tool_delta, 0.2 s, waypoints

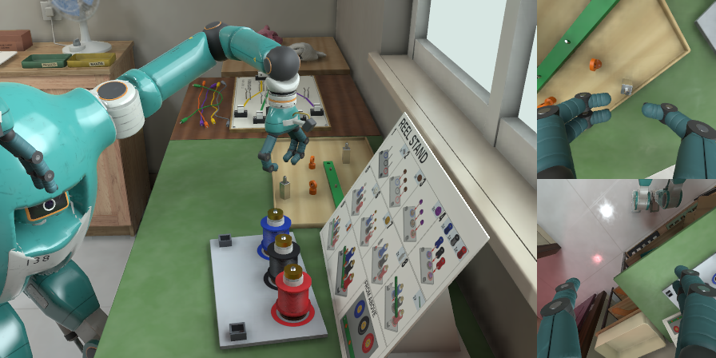R -353 348 617, 0 100 0, 54 0 84, 126, tips 0 -75 146, 12 74 147, -12 74 147. L 23 548 1120, 0 100 -1, -66 -1 -75, 37, tips 0 28 130, 12 -27 131, -12 -27 131. Base. Camera 628, -1 46 89, 100 2 0

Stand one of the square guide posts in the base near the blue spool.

L500500538500500500491t500497499i500504499m500505500 B500500500
